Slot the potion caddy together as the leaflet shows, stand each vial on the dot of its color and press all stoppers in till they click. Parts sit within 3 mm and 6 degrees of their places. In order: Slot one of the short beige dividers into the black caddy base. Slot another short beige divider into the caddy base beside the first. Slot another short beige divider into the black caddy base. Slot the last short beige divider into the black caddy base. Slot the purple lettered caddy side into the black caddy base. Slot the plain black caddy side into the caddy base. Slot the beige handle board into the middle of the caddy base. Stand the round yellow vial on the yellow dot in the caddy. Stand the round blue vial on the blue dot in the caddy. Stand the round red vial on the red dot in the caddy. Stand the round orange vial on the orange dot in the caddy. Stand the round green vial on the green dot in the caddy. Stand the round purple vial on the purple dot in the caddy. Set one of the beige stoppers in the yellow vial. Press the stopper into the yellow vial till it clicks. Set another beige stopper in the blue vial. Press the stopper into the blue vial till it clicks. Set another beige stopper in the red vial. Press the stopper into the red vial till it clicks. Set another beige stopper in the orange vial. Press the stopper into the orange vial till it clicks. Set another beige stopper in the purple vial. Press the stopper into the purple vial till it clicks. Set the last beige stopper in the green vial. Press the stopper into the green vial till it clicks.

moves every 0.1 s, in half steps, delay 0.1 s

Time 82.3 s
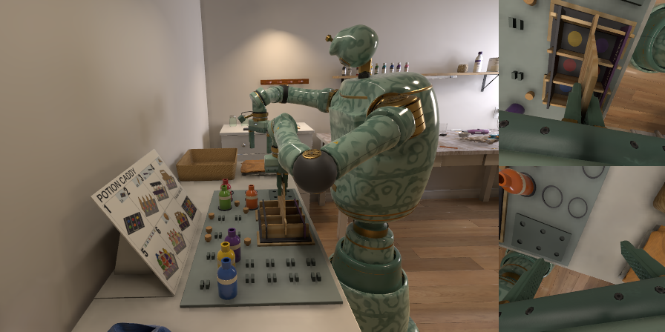C518 R511576548500600500440500580110e542521614 L526593466500600500600500502005e536550395

L503510500
L501510502
L500510500
L500508500
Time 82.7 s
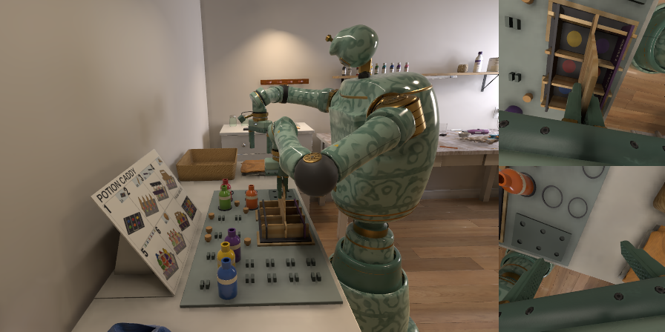C518 R511576548500600500440500580110e542521614 L526595466500600500600500502005e537551395

hold
hold
hold
L500500500
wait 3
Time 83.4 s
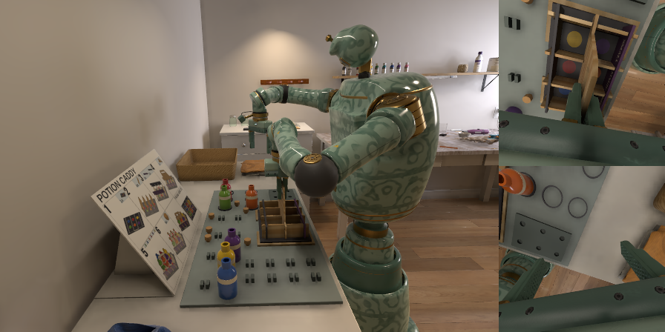C518 R511576548500600500440500580110e542521614 L526596466500600500600500502005e537552395

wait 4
L500500500500500500526
hold
hold
hold
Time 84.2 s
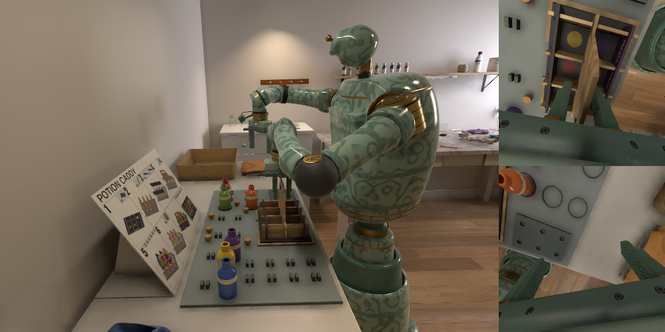C518 R511576548500600500440500580110e542521614 L526596466500600500600500502031e537552395

L503496500
L503490500
L502478499
L500448497
